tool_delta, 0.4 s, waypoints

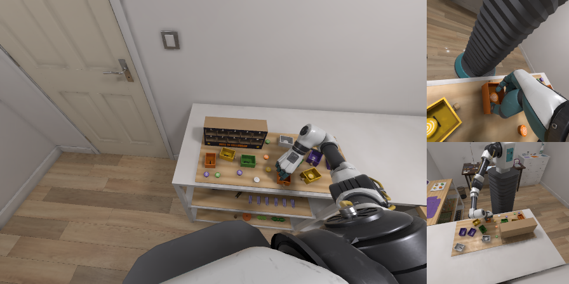R 329 707 361, 0 100 0, -73 0 -69, 18, tips 15 23 124, 15 70 125, 7 44 68, -10 41 61, -22 41 55. Base. Camera 745, 0 78 62, 100 0 0

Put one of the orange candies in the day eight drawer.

R500500485500500500501t500500500i500500500m500499501r500499501l500499501 B500500500
